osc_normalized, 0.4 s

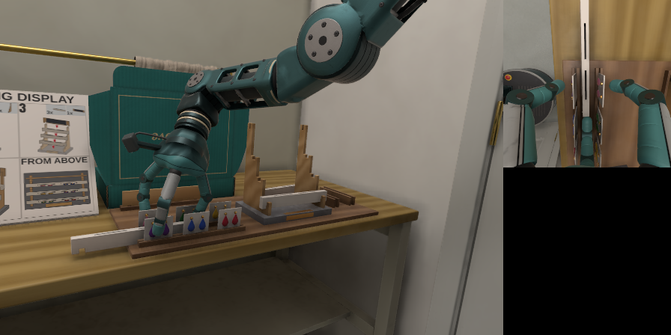R 461 284 50, 9 23 -97, 92 -39 -1, 79, tips 0 -48 153, 42 24 153, -42 24 152. Base. Camera -99 390 254, 89 -42 -19, -42 -90 6

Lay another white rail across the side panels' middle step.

[-0.026, 0.142, 0.264, -0.059, 0.011, -0.224, 0.36, 0.000, 0.110, 0.001, -0.086, -0.049, 0.001, 0.085, -0.048, 0.001, 0.000, 0.000, 0.000]
